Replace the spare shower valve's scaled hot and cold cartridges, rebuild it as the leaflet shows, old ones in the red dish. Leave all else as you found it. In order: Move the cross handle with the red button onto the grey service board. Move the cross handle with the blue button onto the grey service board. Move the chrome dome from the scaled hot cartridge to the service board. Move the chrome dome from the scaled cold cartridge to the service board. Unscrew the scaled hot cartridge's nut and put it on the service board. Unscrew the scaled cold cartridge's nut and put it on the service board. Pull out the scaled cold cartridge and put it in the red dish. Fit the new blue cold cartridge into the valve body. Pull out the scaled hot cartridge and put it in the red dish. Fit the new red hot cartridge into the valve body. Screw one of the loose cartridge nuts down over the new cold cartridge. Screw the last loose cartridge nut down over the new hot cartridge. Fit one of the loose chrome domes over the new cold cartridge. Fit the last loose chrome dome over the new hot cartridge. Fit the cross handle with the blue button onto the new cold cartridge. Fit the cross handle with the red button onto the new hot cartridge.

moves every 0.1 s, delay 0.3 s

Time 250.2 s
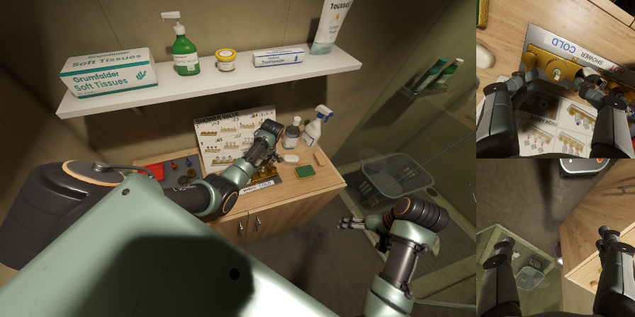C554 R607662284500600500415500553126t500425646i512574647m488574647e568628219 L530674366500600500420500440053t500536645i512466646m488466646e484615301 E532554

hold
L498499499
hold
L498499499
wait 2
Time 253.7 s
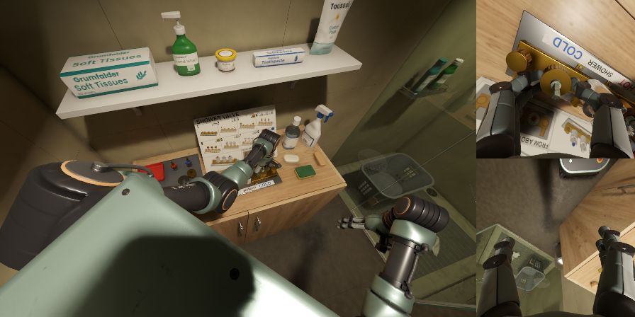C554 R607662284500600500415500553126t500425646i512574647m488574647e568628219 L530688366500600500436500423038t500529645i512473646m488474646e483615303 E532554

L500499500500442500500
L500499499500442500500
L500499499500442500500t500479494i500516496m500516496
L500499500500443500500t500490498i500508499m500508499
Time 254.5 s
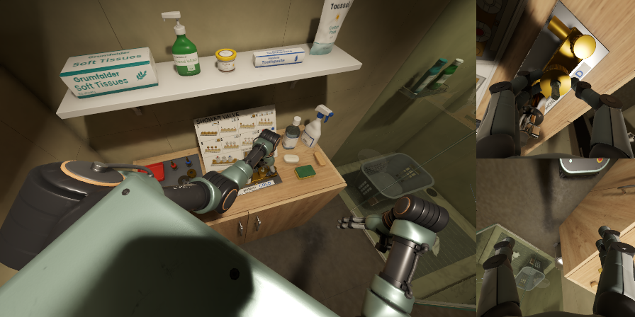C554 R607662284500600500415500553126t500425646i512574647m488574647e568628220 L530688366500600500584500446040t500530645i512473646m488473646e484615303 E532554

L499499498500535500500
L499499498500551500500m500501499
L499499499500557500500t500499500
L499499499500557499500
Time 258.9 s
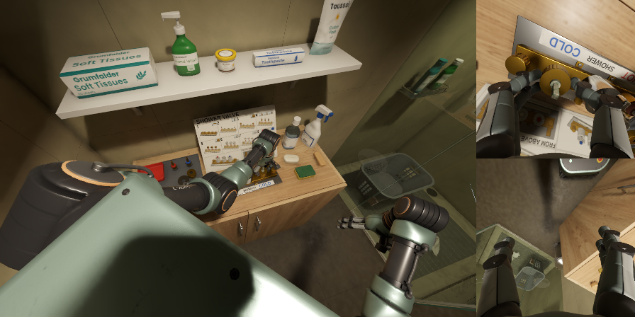C554 R607662284500600500415500553126t500425646i512574647m488574647e568628219 L529688366500600500420500440042t500531646i512471647m488472647e483615302 E532554

L500499499500496500500t500479493m500517495
L500499499500476500500t500479493i500517496m500518495
L500499499500455500500t500480494i500515496m500516495
L499499499500445500500t500485496i500511498m500513497
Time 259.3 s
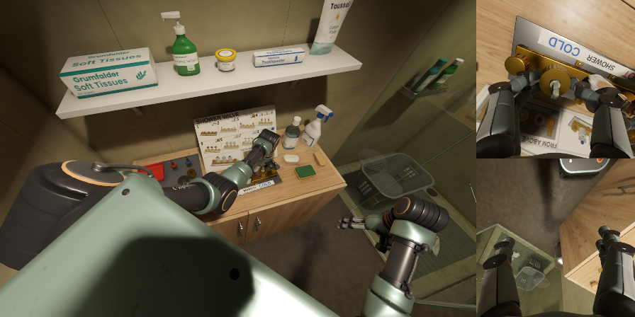C554 R607662284500600500415500553126t500425646i512574647m488574647e568628219 L529688366500600500420500440038t500528645i512472646m488473646e483615302 E532554

L499499499500443500500t500483495i500513497m500514496
L499499499500442500500t500484495i500512497
L499499499500443500500t500481494i500514496m500515496
L499499500500442500500t500483495i500513497m500514496
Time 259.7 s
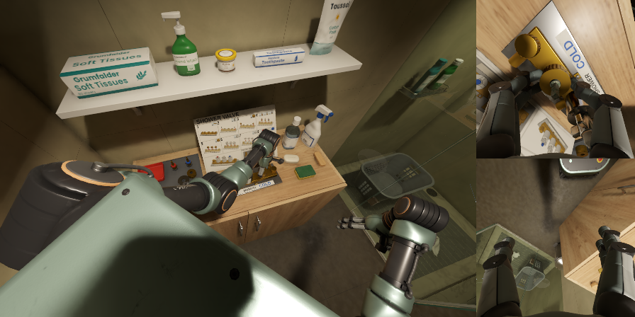C554 R607662284500600500415500553126t500425646i512574647m488574647e568628219 L529688366500600500484500401039t500529645i512473646m488473646e483615302 E532554

L499499500500443500500t500482495
L499499500500442500500t500491498i500506499m500507499
L499499500500443500500t500501500i500499500m500499500
L499499499500455500500t500501500i500498500m500498500
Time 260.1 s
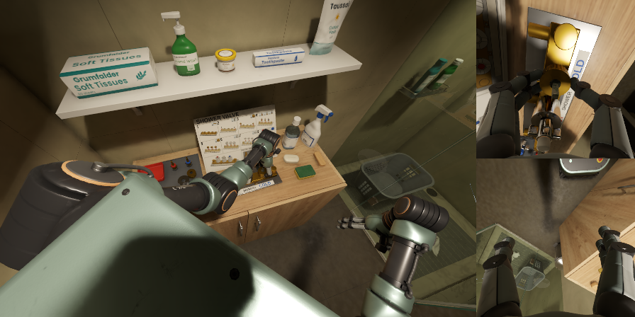C554 R607662284500600500415500553126t500425646i512574647m488574647e568628219 L530688366500600500555500416039t500529645i512473646m488473646e483615302 E532554

L499499499500478500500t500502500i500498500m500498500
L499499499
L499499499500499500500i500499500m500499500
hold
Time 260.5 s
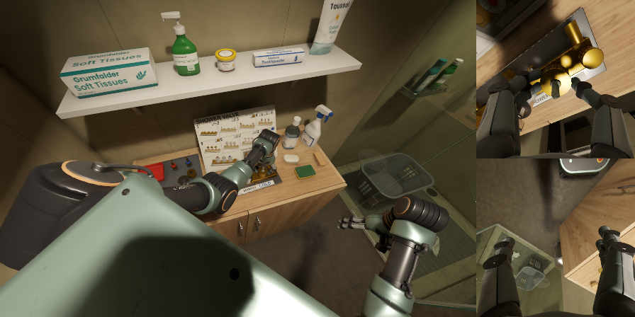C554 R607662284500600500415500553126t500425646i512574647m488574647e568628219 L530688366500600500596500472043t500531645i512471646m488471647e483615302 E532554

hold
L499499499500524500500
L499499499500548500500
L499499500500557500500
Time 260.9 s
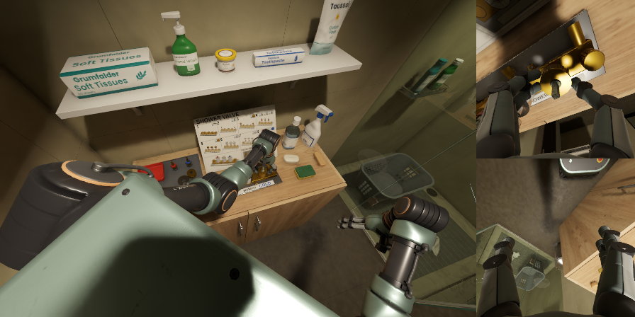C554 R607662284500600500415500553126t500425646i512574647m488574647e568628219 L530688366500600500597500474045t500532645i512470646m488471647e483615302 E532554

L499499499500557500500
L499498499500557500500
L499498499500557500500
L499499500500558499500
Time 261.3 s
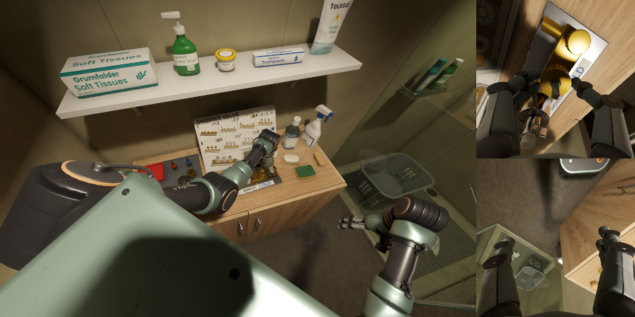C554 R607662284500600500415500553126t500425646i512574647m488574647e568628219 L529688366500600500561500420045t500532645i512470646m488470647e483615302 E532554

L500499499500558499500m500499500
L499499499500558500500
L499499499500558500500
L499499499500544500500t500495500i500505500m500505500
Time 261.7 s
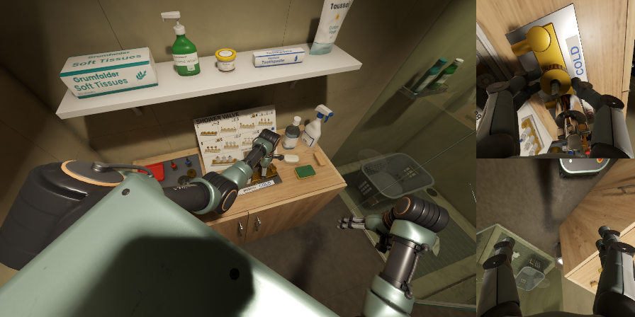C554 R607662284500600500415500553126t500425646i512574647m488574647e568628219 L529688366500600500481500402045t500532645i512470646m488470647e483615303 E532554

L499499499500521500500
L499499499500507500500t500498500m500505500
Lt500495499m500503499
L499499499t500487496i500509498m500509497
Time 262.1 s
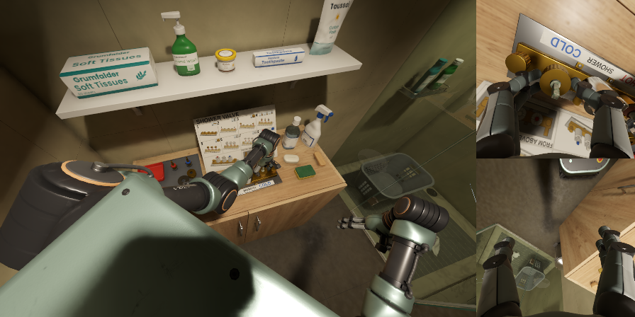C554 R607662284500600500415500553126t500425646i512574647m488574647e568628219 L529688366500600500420500439041t500530646i512472647m488472647e483615303 E532554

Lt500479493i500515496m500515496
L499499499500487500500t500478492i500516495m500516495
L500498499500464500500t500478492i500517495m500517495
L500498499500448500500t500478493
L499498499500444500500
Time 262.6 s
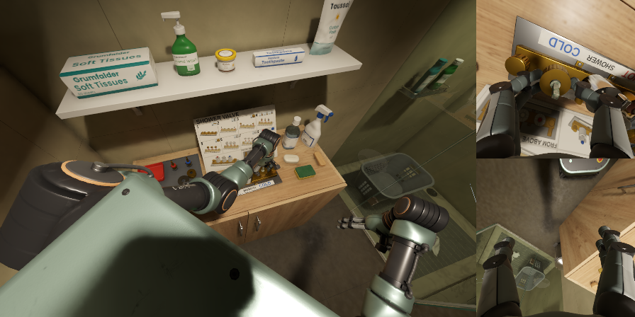C554 R607662284500600500415500553126t500425646i512574647m488574647e568628219 L529688366500600500420500440039t500529645i512473646m488473646e483615303 E532554

L499498499500443500500
L499498500500442500500
L499498500500443500500
L499498500500443500500
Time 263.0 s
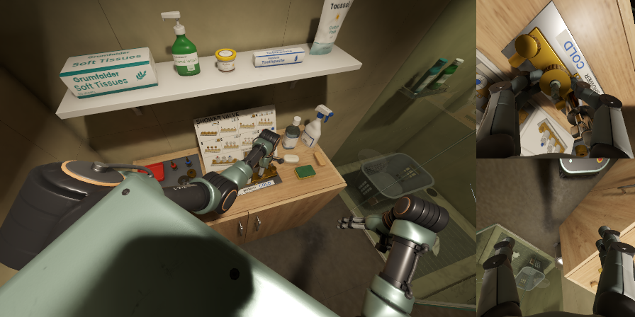C554 R607662284500600500415500553126t500425646i512574647m488574647e568628219 L530688366500600500484500401038t500528645i512473646m488473646e483615302 E532554

L499498500500442500500t500484495i500512497m500512497
L499498499500443500500t500495499i500503499m500504499
L499498499500447500500t500501500i500499500m500499500
L499498499500465500500t500502500i500498500m500498500
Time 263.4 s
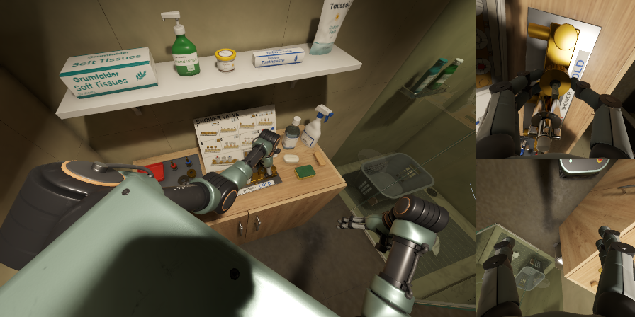C554 R607662284500600500415500553126t500425646i512574647m488574647e568628219 L530688366500600500555500416038t500528645i512473646m488473646e483615302 E532554

L499499499500491500500i500498500m500498500
L499499499500522500500
L499499499500545500500
L499499499500555500500
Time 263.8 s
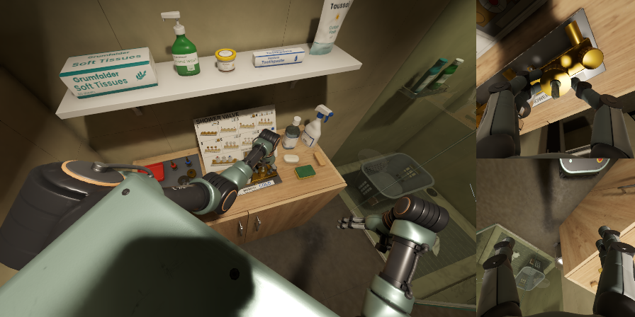C554 R607662284500600500415500553126t500425646i512574647m488574647e568628219 L530687366500600500596500472043t500531645i512471646m488471646e483615302 E532554

L499499499500557500500
L499499499500557500500
L499499499500558500500
L499499499500557500500
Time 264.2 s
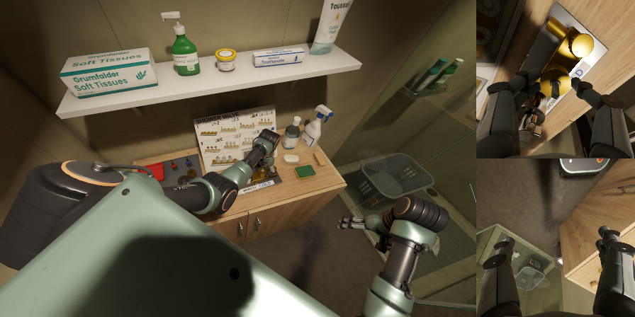C554 R607662284500600500415500553126t500425646i512574647m488574647e568628219 L530687366500600500569500427044t500532645i512470646m488470646e483615302 E532554

L499499499500557500500
L499499499500557499500
L499499499500558499500
L499499499500545500500i500505500m500505500
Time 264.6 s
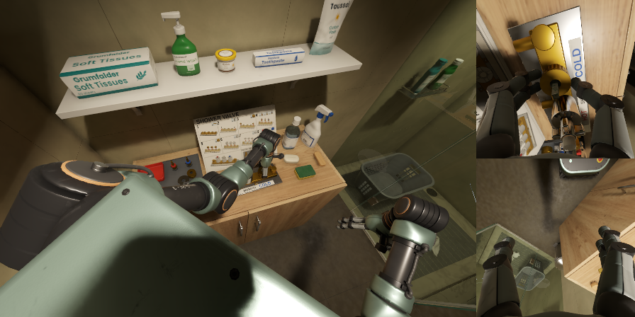C554 R607662284500600500415500553126t500425646i512574647m488574647e568628219 L530687366500600500490500400044t500532645i512470646m488470646e483615303 E532554

L499499500501522500500
L499499499500506500500m500499500
L499499498500501500500t500492499i500504499m500504499
Lt500484496i500510497m500511497
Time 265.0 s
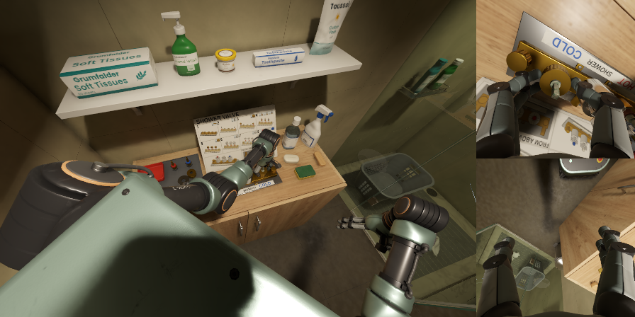C554 R607662284500600500415500553126t500425646i512574647m488574647e568628219 L530687366500600500423500436044t500532645i512471646m488471646e483615302 E532554

Lt500478493i500516495m500517495
L499499499500487500500
L499498499500464500500t500479493i500517495m500518495
L499498499500449500500
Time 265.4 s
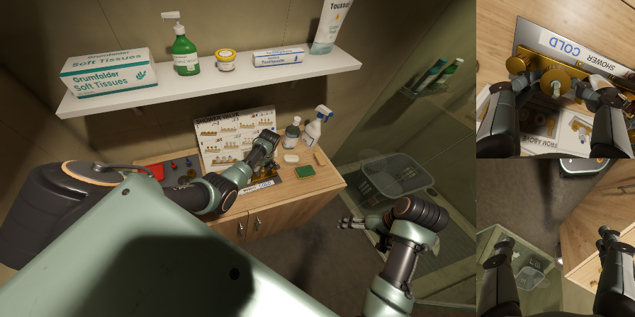C554 R607662284500600500415500553126t500425646i512574647m488574647e568628219 L529687366500600500420500440040t500530645i512473646m488472646e483615302 E532554

L499498499500444500500
L499498499500442500500
L499498499500443500500
L499498499500442500500
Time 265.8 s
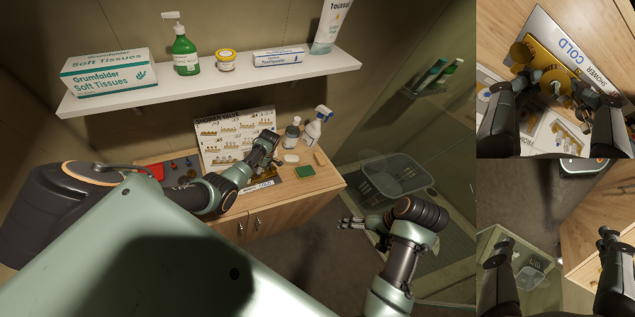C554 R607662284500600500415500553126t500425646i512574647m488574647e568628219 L529688366500600500453500412038t500529645i512473646m488473646e483615302 E532554

L499498499500442500500
L499498499500442500500t500485496i500512497m500512497
L499498499500443500500t500496499i500503499m500504499
L499498499500446500500t500501500i500499500m500499500
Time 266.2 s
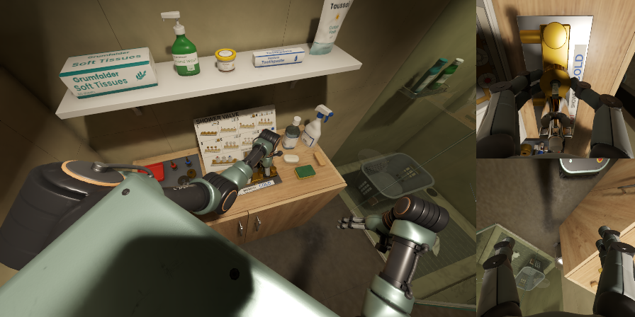C554 R607662284500600500415500553126t500425646i512574647m488574647e568628219 L529687366500600500545500411038t500529645i512473646m488473646e483615302 E532554

L499499499500467500500t500502500i500498500m500498500
L499499499500491500500
L499499499500521500500
L499499499500545500500
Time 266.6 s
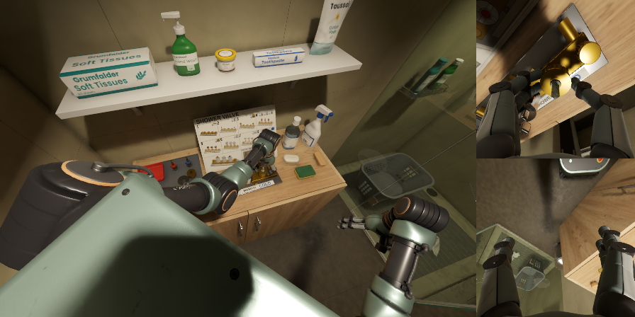C554 R607662284500600500415500553126t500425646i512574647m488574647e568628219 L530687366500600500593500463041t500531645i512472646m488472646e483615302 E532554

L499499499500555500500
L499499499500558499500
L499499499500557499500
L499499499501557500500
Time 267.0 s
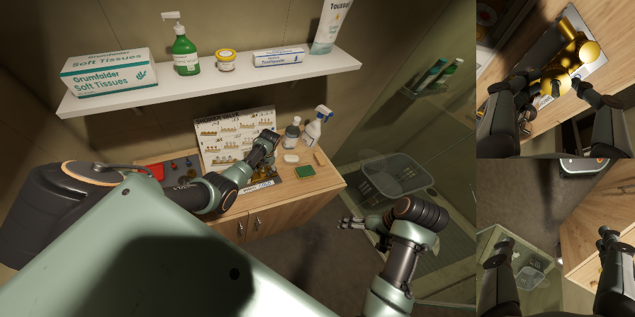C554 R607662284500600500415500553126t500425646i512574647m488574647e568628219 L530687366500600500583500444044t500532645i512471646m488471646e483615303 E532554

L499499499501557500500
L500499499500559500500
L499499499500557500500
L499498499500558500500t500499500
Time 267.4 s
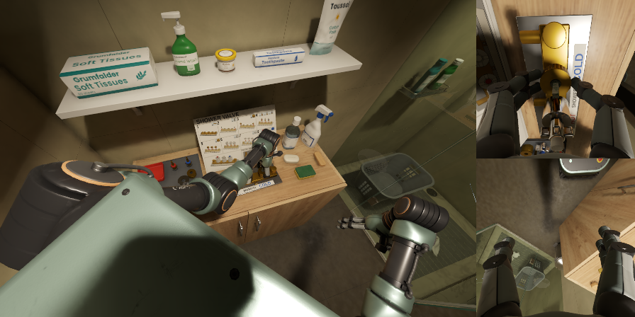C554 R607662284500600500415500553126t500425646i512574647m488574647e568628219 L530687366500600500513500401044t500532645i512471646m488471646e483615302 E532554

L499498499500544500500t500501500i500504500m500499500
L499499500500523500500t500497500i500503500m500502500
Lt500488497i500508498m500509498
L499499499t500480494i500514496m500515496
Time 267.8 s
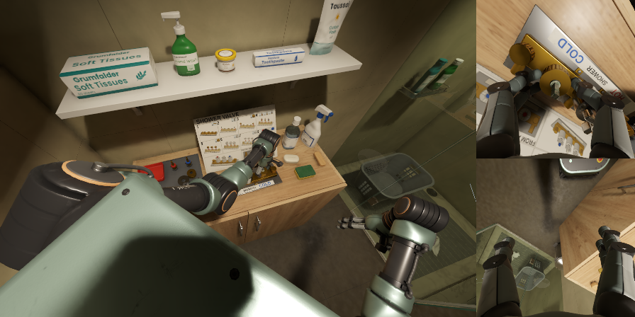C554 R607662284500600500415500553126t500425646i512574647m488574647e568628219 L530687366500600500434500425044t500532645i512471646m488471646e483615302 E532554

L499499499500487500500t500479494i500515496m500516496
L499498499500464500500t500479494i500516496m500517496
L499498499500448500500i500516496
L499498499500443500500
